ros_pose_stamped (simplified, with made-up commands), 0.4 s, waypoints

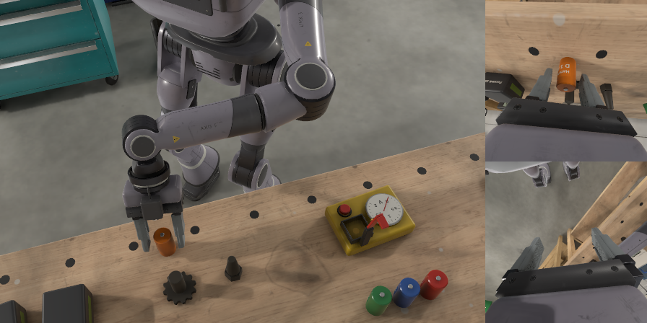R 302 54 365, 0 0 -100, 0 100 0, 94. L 593 269 42, 35 26 -90, -58 82 1, 52. Camera 832 607 814, -49 -32 -82, -50 87 -4
right_pose: {position: {x: 0.3021, y: 0.0537, z: 0.3651}, orientation: {x: 0.000, y: -1.000, z: -0.001, w: 0.000}}
right_gripper: {position: 0.0940}
left_pose: {position: {x: 0.5925, y: 0.2690, z: 0.0423}, orientation: {x: -0.295, y: 0.929, z: 0.071, w: 0.210}}
left_gripper: {position: 0.0524}

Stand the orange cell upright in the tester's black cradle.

right_pose: {position: {x: 0.3018, y: 0.0536, z: 0.3655}, orientation: {x: 0.000, y: -1.000, z: -0.001, w: 0.000}}
left_pose: {position: {x: 0.5924, y: 0.2691, z: 0.0421}, orientation: {x: -0.295, y: 0.929, z: 0.071, w: 0.211}}
left_gripper: {position: 0.0124}
